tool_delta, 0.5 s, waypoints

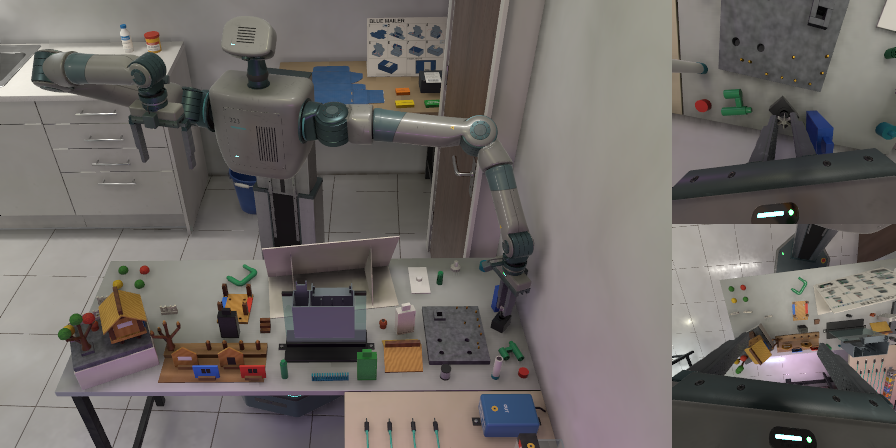R -469 907 1395, 0 100 0, 96 0 -26, 128. L 486 1409 1307, 0 100 0, -35 0 94, 24. Base. Camera 1491, -1 63 77, 100 2 0

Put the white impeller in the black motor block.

R500500500 L500500514500500500491 B500500500
